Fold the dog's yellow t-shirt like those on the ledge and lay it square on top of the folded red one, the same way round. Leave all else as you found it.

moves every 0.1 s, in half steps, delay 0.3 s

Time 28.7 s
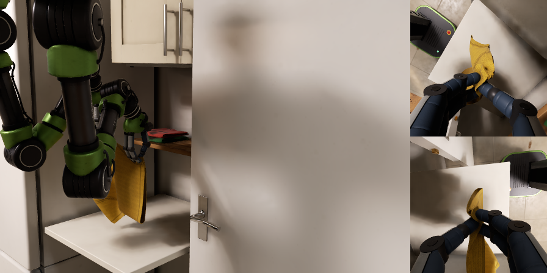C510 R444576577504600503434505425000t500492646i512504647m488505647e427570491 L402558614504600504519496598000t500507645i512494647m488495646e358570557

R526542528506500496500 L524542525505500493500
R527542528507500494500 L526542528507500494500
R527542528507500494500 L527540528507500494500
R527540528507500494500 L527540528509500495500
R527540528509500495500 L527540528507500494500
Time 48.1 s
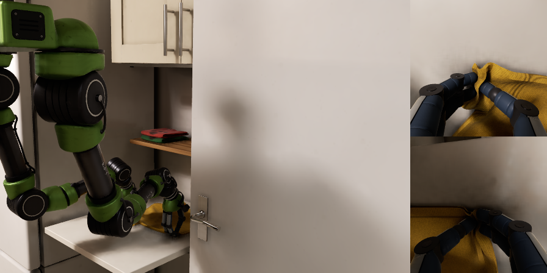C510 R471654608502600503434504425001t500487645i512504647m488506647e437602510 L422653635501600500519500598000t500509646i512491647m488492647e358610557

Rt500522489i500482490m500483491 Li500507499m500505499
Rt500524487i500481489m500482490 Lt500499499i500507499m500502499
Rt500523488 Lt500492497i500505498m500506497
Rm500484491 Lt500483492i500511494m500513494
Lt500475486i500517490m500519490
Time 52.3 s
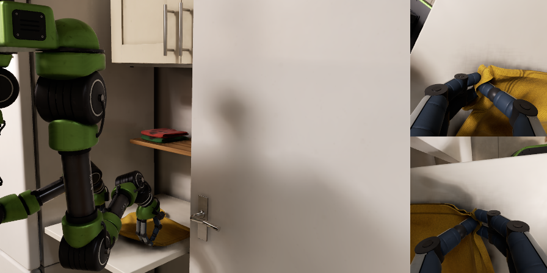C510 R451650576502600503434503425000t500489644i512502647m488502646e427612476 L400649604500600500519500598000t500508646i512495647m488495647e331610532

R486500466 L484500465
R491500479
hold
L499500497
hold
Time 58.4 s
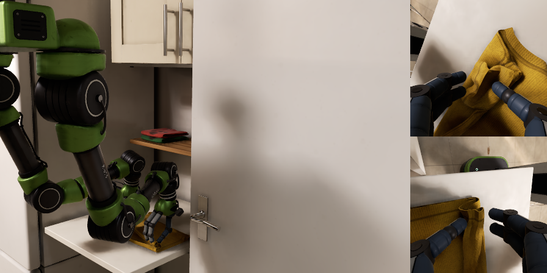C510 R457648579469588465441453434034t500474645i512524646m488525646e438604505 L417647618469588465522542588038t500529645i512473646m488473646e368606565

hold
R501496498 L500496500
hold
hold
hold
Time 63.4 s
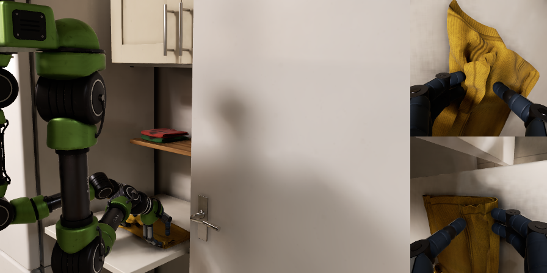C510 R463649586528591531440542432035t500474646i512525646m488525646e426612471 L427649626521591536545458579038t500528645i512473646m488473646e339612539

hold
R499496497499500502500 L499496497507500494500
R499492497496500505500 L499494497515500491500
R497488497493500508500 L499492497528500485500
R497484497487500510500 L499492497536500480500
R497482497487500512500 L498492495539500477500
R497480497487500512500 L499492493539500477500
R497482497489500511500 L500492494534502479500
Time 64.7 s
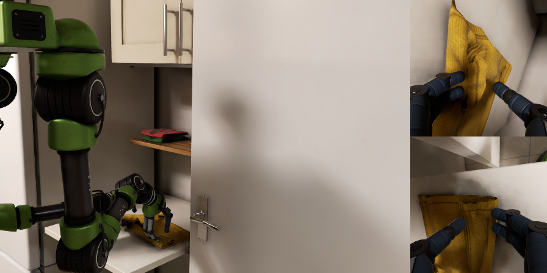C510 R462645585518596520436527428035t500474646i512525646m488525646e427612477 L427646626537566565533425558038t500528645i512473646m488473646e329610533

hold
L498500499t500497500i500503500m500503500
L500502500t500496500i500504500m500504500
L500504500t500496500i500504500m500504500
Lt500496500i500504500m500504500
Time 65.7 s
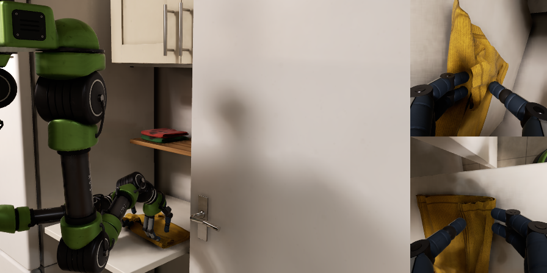C510 R462645585517597519436526427035t500474646i512525646m488525646e428612477 L428647626538565566532424556025t500521645i512480646m488479646e329610534

L500502500t500496500i500504500m500504500
L501504498t500496500i500504500m500504500
L503504499t500496500i500504500m500504500
Lt500496500i500504500m500504500
Lt500496500i500504500m500504500
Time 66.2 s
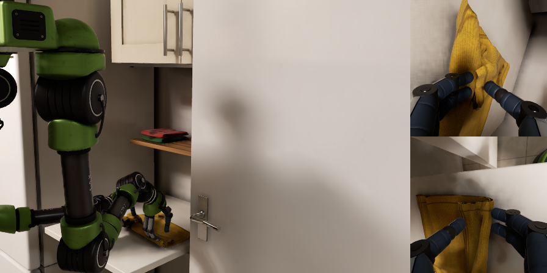C510 R462645585517597519436526427035t500474646i512525646m488525646e428612477 L428648627538565566532424556013t500515645i512485646m488485646e330610534

Lt500496500i500504500m500504500
Lt500496500i500505500m500505500
Lt500496500i500505500m500505500
Lt500496500i500505500m500505500
Lt500496500i500505500m500505500
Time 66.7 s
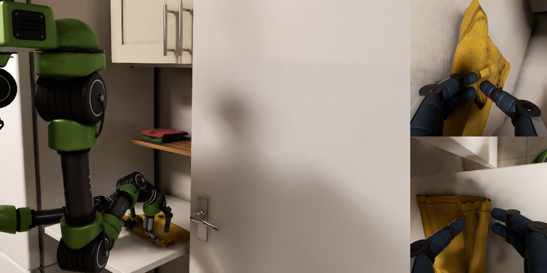C510 R462645585517597519436526427035t500474646i512525646m488525646e428612477 L428649627538565566532424556001t500509645i512491646m488491646e330611534

Lt500495500i500505500m500505500
Lt500495500i500506499m500505500
Lt500493497i500507497m500505498
Lt500483491i500515493m500513494
Lt500475485i500522488m500519489
L498498499t500476485i500522488m500520489
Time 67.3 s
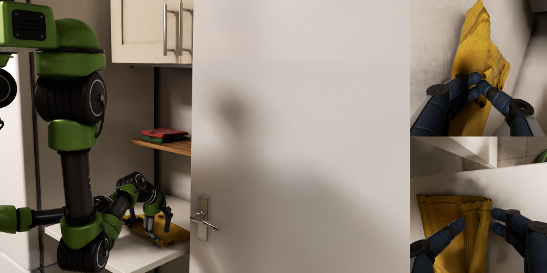C510 R462645585517597519436526427035t500474646i512525646m488525646e427612477 L428649627538565566532424556000t500506647i512495648m488497647e330611534

L496488499491500505500
L494478498484500508500
L493470495478500513500m500518490
L494468493477500514500
L494468493474500516500
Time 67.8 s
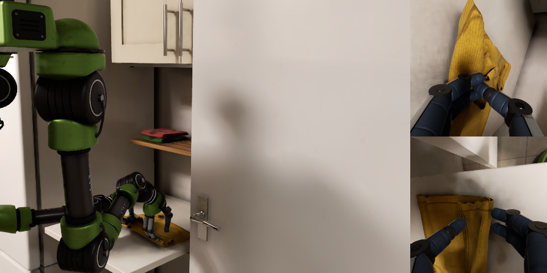C510 R462645585517597519436526427035t500474646i512525646m488525646e427612477 L428647627536568564534427559000t500501644i512499646m488499646e330611534

L496470494477500514500
L498480495483502510500
hold
hold
L499498497
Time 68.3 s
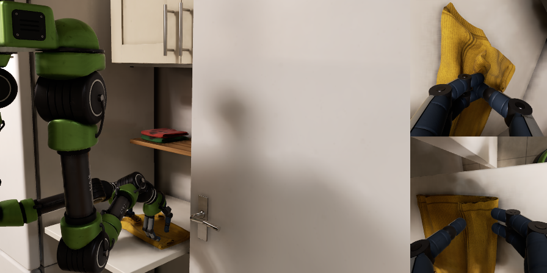C510 R462645585517597519436526427035t500474646i512525646m488525646e427612477 L427641626529581551540441570000t500501644i512499646m488499646e333611535

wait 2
Lt500505502i500497501m500497501
Li500496501m500496501
Lt500504501
Lm500498500
hold
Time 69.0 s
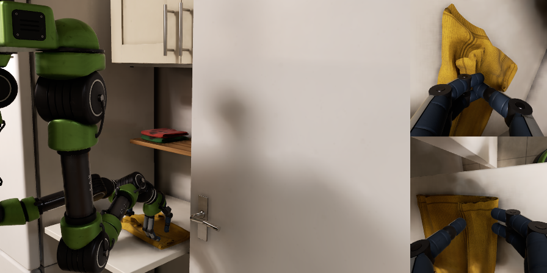C510 R462645585517597519436526427035t500474646i512525646m488525646e427612477 L427641625528582550541443571000t500503645i512497647m488498647e333611535

Lt500501500i500500499m500500499
Lt500500499i500501499
Lt500499499
Lm500501500
L500498500497498501500t500505501i500496500m500495501
L502498501492498503500t500517502i500485501m500484502
L503498503487498506500t500524502i500476501m500476501
L505498504484498508500t500521500i500479500m500480500
L505498504480496511500m500487499
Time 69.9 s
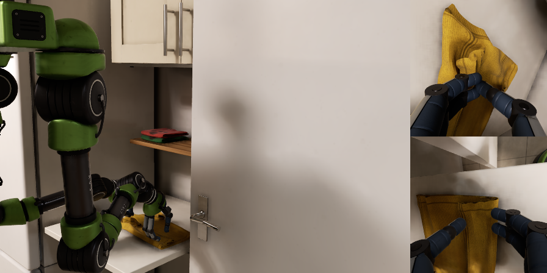C510 R462645585517597519436526428035t500474646i512525646m488525646e427612477 L427641626527583548541444572002t500510645i512492647m488491647e334611536

L507498503478496513500
L507498505476496512500t500501500i500498500m500498500
L509498506476496512500
L506498507478496513500
L507498505478496513500
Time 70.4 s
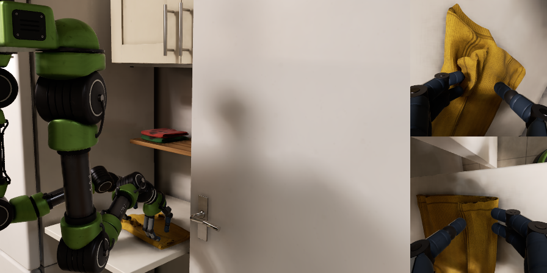C510 R462645585517597519436526428035t500474646i512525646m488525646e427612477 L428641627520591536543459581042t500531645i512471647m488471647e341612541

L507498505476496512500
L506498507476496512500
L506498507476496512500
L506498507478496513500
L507498505478496511500
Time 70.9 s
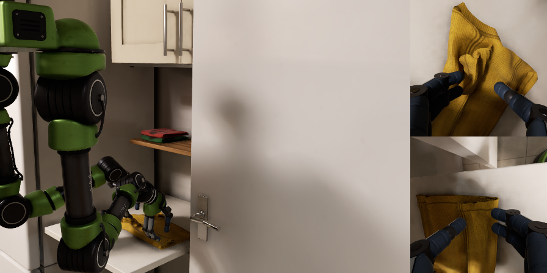C510 R462645585517597519436526428035t500474646i512525646m488525646e427612477 L429642628511598519543478588042t500530645i512471647m488471647e351612548

L507498505478496511500
L505500504484496508500
L503498503486496507500
hold
L500498500
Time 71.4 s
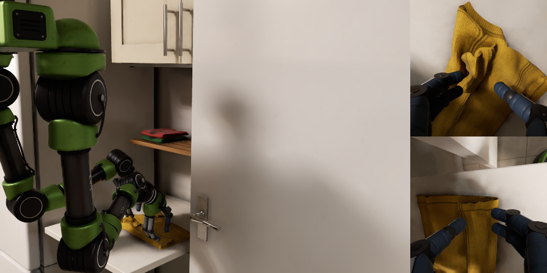C510 R462645585517597519436526428035t500474646i512525646m488525646e427612477 L431642629502600503541496591042t500530645i512471647m488471647e359610556

hold
hold
L498502499i500501500m500501500
L496508499500502500500t500494499i500505499m500506499
L494516498t500497500i500504500m500504500
L495520496500504500500t500494499i500505499m500505499
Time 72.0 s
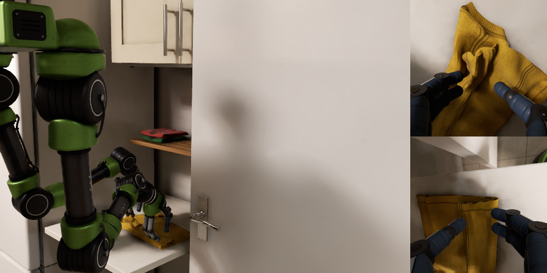C510 R462645585517597519436526427035t500474646i512525646m488525646e427612477 L431642629500600500540500592042t500530645i512471647m488471647e361609558

L493524495500504500500t500486496i500511497m500511497
L493526495500506500500t500500501i500500501m500499500
L491528496i500497501m500497501
L493526497500504500500t500507502
L493520497
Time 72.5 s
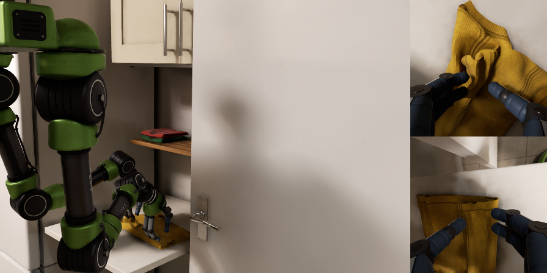C510 R462645585517597519436526427035t500474646i512525646m488525646e427612477 L430647629500600500543500590022t500519643i512480645m488480645e359610557

L494514498500504500500m500499500
hold
hold
L499500497
hold
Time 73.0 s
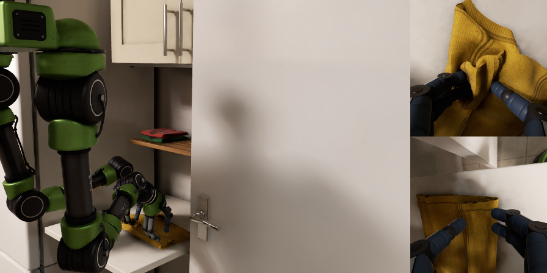C510 R462645585517597519436526427035t500474646i512525646m488525646e427612477 L429651629500600500545501589034t500526645i512475646m488475646e358610556

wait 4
Lt500495500i500505500m500505500
hold
Lt500495500i500505500
Lt500495500i500505500m500505500
Lt500495500i500505500m500505500
Lt500495500i500505500m500505500
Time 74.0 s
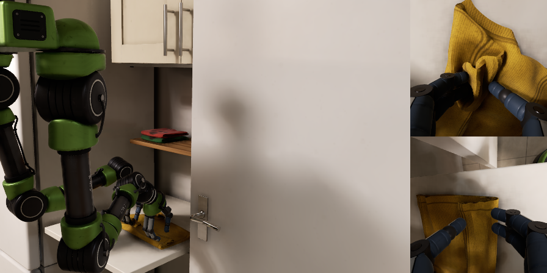C510 R462645585517597519436526427035t500474646i512525646m488525646e427612477 L429651629500600499545501589025t500521645i512480646m488480646e358610556

Lt500495500i500505500m500505500
Lt500495500i500505500m500505500
Lt500495500i500505500m500505500
Lt500495500i500505500m500505500
Lt500495500i500505500m500505500
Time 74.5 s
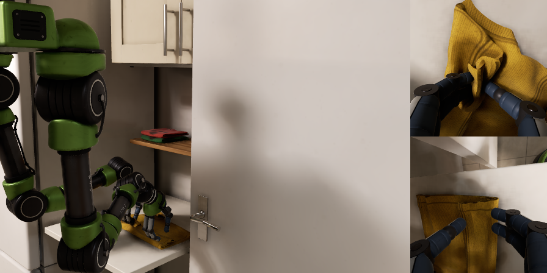C510 R462645585517597519436526427035t500474646i512525646m488525646e427612477 L429651629500600499545501589010t500514645i512487647m488487647e358610556

Lt500495500i500505500m500505500
Lt500495500i500505500m500505500
Lt500494500i500506500m500506500
Lt500497499i500507499m500507499
Lt500496498i500504498m500504498
Lt500486494i500511495m500511495
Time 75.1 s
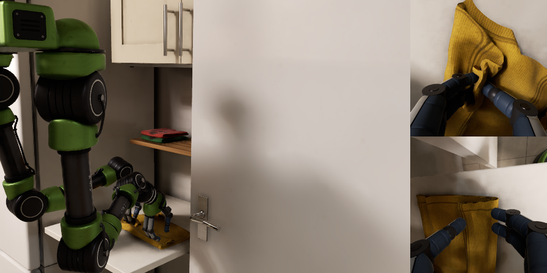C510 R462645585517597519436526428035t500474646i512525646m488525646e427612477 L429651629500600499545501589000t500509647i512492648m488492648e358610556

Lt500477488i500517491m500517491
Lt500472483i500522488m500522488
Lt500473484
Lm500521489
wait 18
L499492497
L496482494
L493472491
L490464487
L486460486
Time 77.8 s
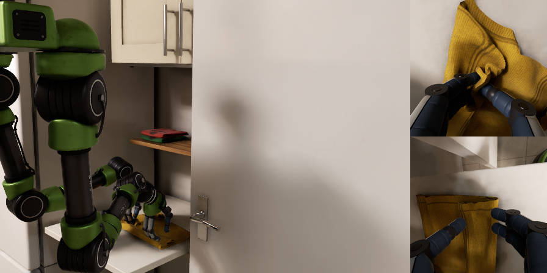C510 R462645585517597519436526427035t500474646i512525646m488525646e427612477 L428651629500600499545501589000t500507646i512494647m488494647e358610556

L483460482
L480462479
L479464477
L476468473
L473470470
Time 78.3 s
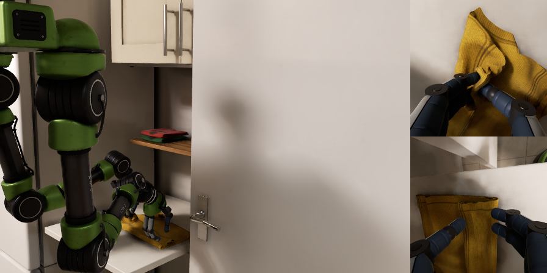C510 R462645585517597519436526427035t500474646i512525646m488525646e427612477 L426643626500600500545500589000t500507646i512494647m488494647e356610554

L472474469
L470476466
L469484466497500501500
L469490466495500502500
L470494468491500505500
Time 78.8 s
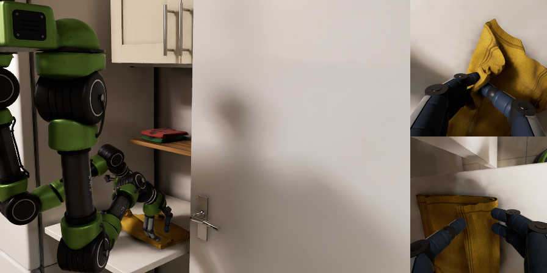C510 R462645585517597519436526427035t500474646i512525646m488525646e427612477 L421637620500600500545500589000t500507646i512494647m488494647e352611550

L471496471489500506500
L476498475
L480498479492500503500
L488498487
hold
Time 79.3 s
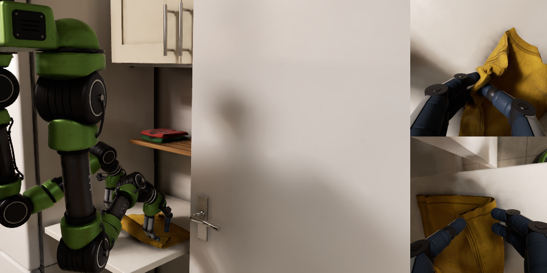C510 R462645585517597519436526427035t500474646i512525646m488525646e427612477 L414635613497600495545506589000t500507646i512494647m488494647e348612547

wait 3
L499498497
R498496499 L499500497499500502500
R496488500505502504500 L498508495497500503500
R491480505509502510500 L496516494494500504500
R482476512514500514500 L497520497490500504500
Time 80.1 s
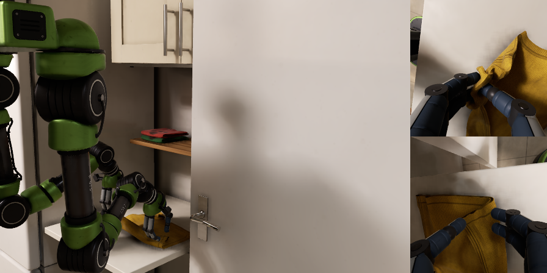C510 R462645585517597519436526427035t500474646i512525646m488525646e427612477 L412635611496600492545509589000t500507646i512494647m488494647e348612546

R472476521517500516500 L499518502487502506500
R460480529520500515500 L507514509486504507500
R452484534522502515500 L514512514486506507500
R448488537521502513500 L519510518488506508500
R448494539521502513500 L519510518486506507500
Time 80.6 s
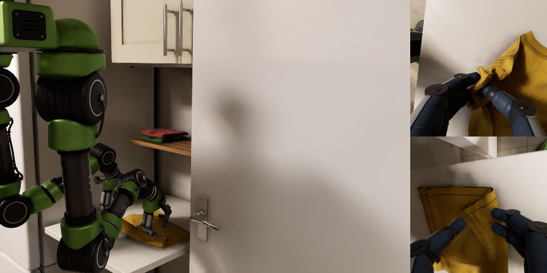C510 R458641588509596527433526430035t500474646i512525646m488525646e427612477 L412638611493599485545516588000t500507646i512494647m488494647e350612549

R448498539520500515500 L517510518489506506500
R449502540518500514500 L515514517489506506500
R451506541518500514500 L514518514491504505500
R454510540516502513500 L512524513491504505500
R456514540516502513500 L511526511491504505500
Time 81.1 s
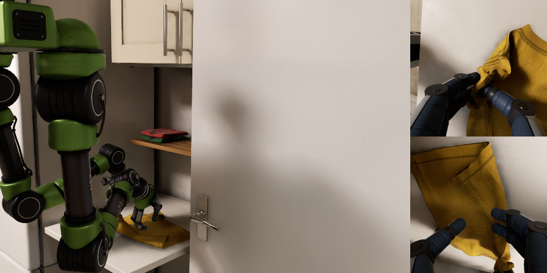C510 R447639597500591541430529435035t500474646i512525646m488525646e427612478 L416641615486596476548527583000t500507646i512494647m488494647e357610556

R459516537514500512500 L510526508491502505500
R466516531513500510500 L508522507492502503500
R473514524510500508500 L505518504494502504500
R484508513
L500504500
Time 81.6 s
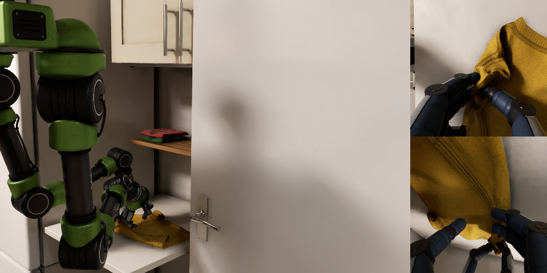C510 R437642606492585552427530439035t500474646i512525646m488525646e426611481 L418646618482594470549535580000t500507646i512494647m488494647e361609561

hold
hold
L501498498
hold
R497504497
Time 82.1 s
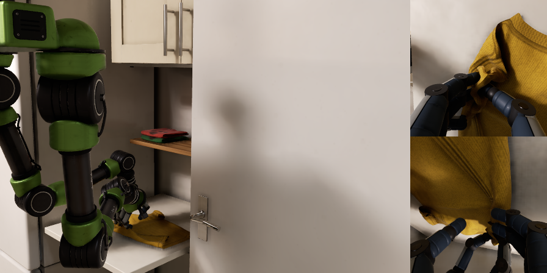C510 R434643609490583554426530440035t500474646i512525646m488525646e426611482 L419648619480593468549538579000t500507646i512494647m488494647e362608562

R495508496
R492516493
R492520493
R494526493
R497526497
R499522497
R501516498
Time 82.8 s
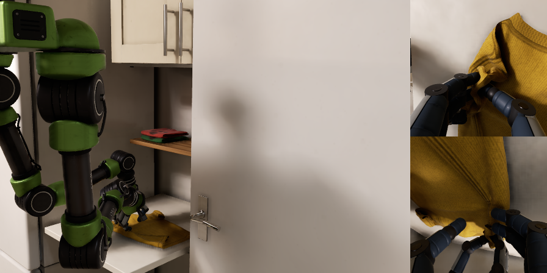C510 R433646608490583554426530440035t500474646i512525646m488525646e426611481 L419648619480593468549538579000t500507646i512494647m488494647e362608562

R499508497
Ri500500501
hold
R501502498
Ri500502501
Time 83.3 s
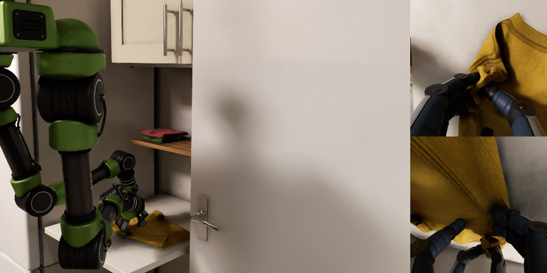C510 R433650608489583554426530440034t500474646i512524646m488525646e426611480 L419648618480593468549538579000t500507646i512494647m488494647e362608562

L499500497501500498500t500474485i500521489
Ri500503502 L500500500506500496500t500484490i500512493m500512493
L502500501512500492500t500502497i500496498m500496498
Ri500504502 L505502504520500487500t500515499i500485499m500485499
Ri500504501 L505502504529502482500t500518500i500483500m500483500
L505504504534502479500i500486501m500486501
L506502502535502477500t500506501i500494501m500494501
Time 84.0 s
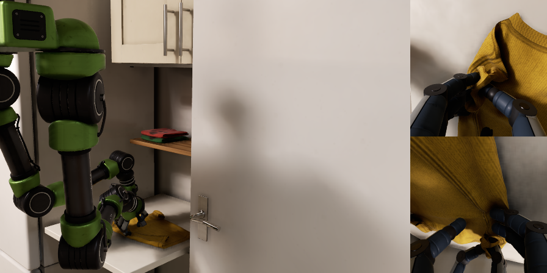C510 R433650608489583554426529440034t500474646i512523647m488525646e426611480 L419649619483594472550533580000t500508644i512492646m488492646e360609559

Ri500505501 L505502504536502476500i500498500m500498500
L505502504538502476500
L505500504538502474500
Ri500505501 L506500502538502474500
L504500501536502476500
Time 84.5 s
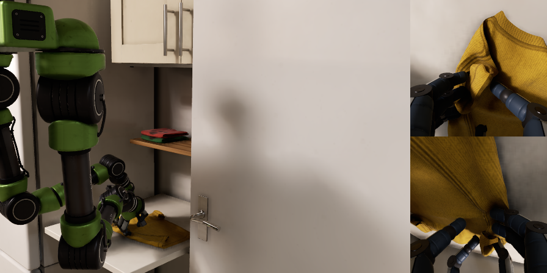C510 R433650608489583554426529440034t500474646i512524647m488525646e426611480 L421650621498600497554504584031t500525646i512477647m488477647e350612548

Ri500505501 L504500501533502477500
Ri500506501 L504498501529502482500
L502498501523502486500
hold
L500500500506500496500
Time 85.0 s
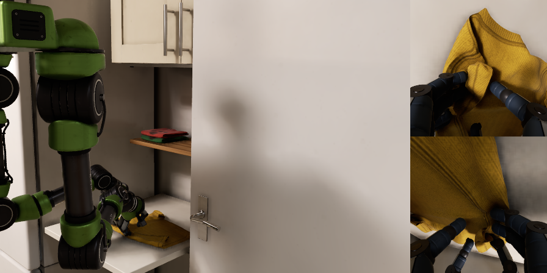C510 R433650608489583554426530440034t500474646i512524646m488525646e426611480 L422650622516596524553472580031t500525646i512477646m488477646e338612538

Ri500506502
hold
L499500497
hold
hold
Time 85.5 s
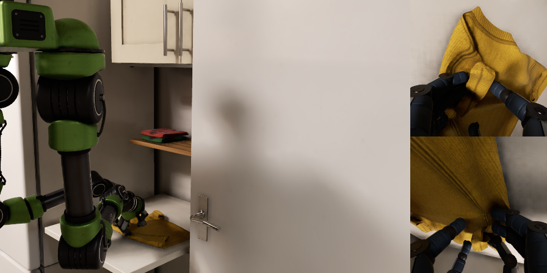C510 R433650608489583554426530440034t500474646i512525646m488525646e426611481 L423649623521593531552463577031t500525646i512477646m488477646e336611536

L501496498503500499500t500504500i500496500m500496500
L501494498506500496500t500511500i500489500m500489500
L500492500509500493500t500510500m500490500
L498492499512500492500
Ri500506502 L500492500513500490500
L502490501515500489500
Ri500507502 L503492503515500489500
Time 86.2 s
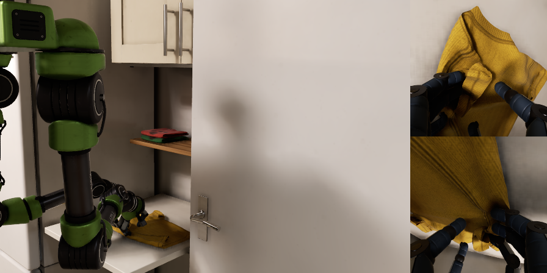C510 R433650608489583554426530440034t500474646i512525646m488525646e426611481 L423649623523591534551459576049t500534646i512468647m488468647e334611535

L505494504517500490500
L506494507515500491500
L506496507512500492500
Ri500507501 L507496509
L511498511
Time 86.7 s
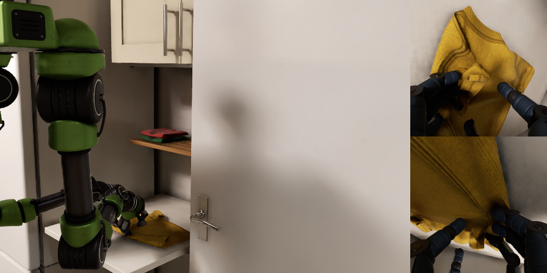C510 R433650608489583554426530440034t500474646i512525647m488525646e426611481 L423647624530585544547447570052t500535646i512466647m488466646e331611533

L515498517
L519498518
L520498521
L521496522
L521498522
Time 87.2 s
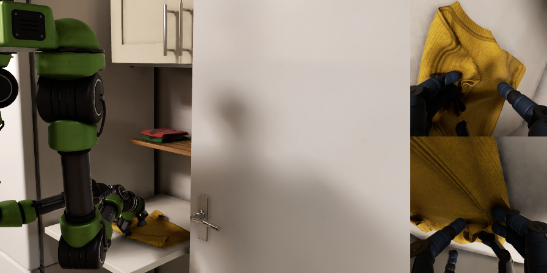C510 R433650608489583554426530440034t500474646i512525646m488525646e426611481 L426647627532582548545443568052t500535646i512466647m488466646e334611535

L521498522
L520498521
L518498520
L518498520
Ri500506502 L519500518
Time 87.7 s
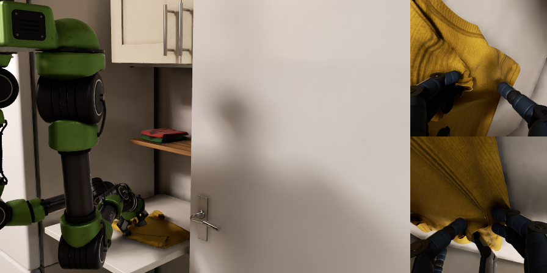C510 R433650608490583554426530440035t500474646i512525646m488525646e426611481 L431646632532582548545443568052t500535646i512466647m488466646e339612539

L517500518
L516498519
L516500519
L518498520
L516500519
